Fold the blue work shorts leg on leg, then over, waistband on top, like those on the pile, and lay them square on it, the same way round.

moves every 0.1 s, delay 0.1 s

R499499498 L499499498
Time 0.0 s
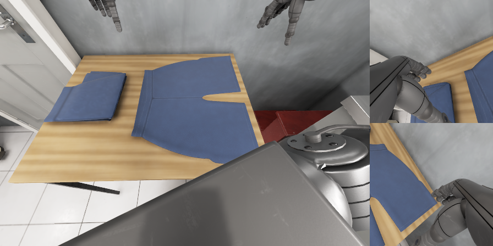C559 R559550350500600500459500591080t513490603i518589604m503590605r489590602l476588586e613520270 L453545356500600500541500409081t513510603i518411604m503410605r489410602l476412586e425501268

B496502498
B487507494
R500498497 B474514489
L500497493 B463520484
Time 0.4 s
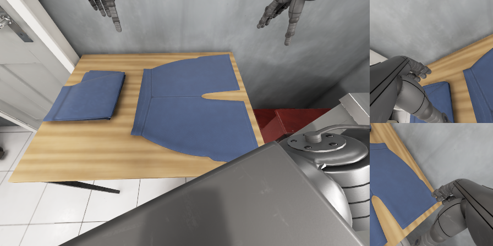C559 R558550349500600499459501591080t513490603i518589604m503590605r489590602l476588586e613519270 L453545356500600499541499409081t513510603i518411604m503410605r489410602l476412586e424501267

B454525480
B449528478
B448528477
B451526478
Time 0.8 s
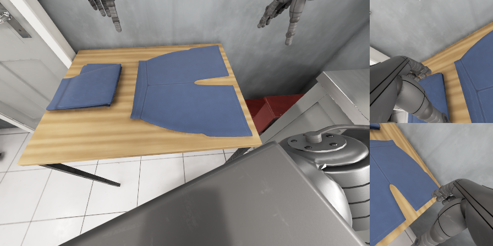C559 R559549350500600500459500591080t513490603i518589604m503590605r489590602l476588586e613519275 L453544356500600500541500409081t513510603i518411604m503410605r489410602l476412586e424501271

B458523481
B467519485
B478512490
B490505496
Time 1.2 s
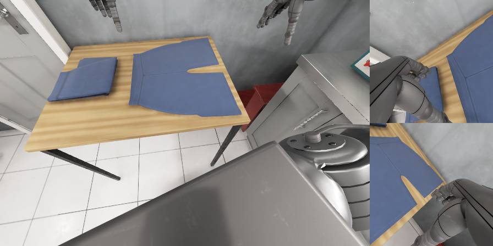C558 R559549351500600500459500591080t513490603i518589604m503590605r489590602l476588586e613520272 L453545357500600500541500409081t513510603i518411604m503410605r489410602l476412586e425502270

hold
hold
hold
hold
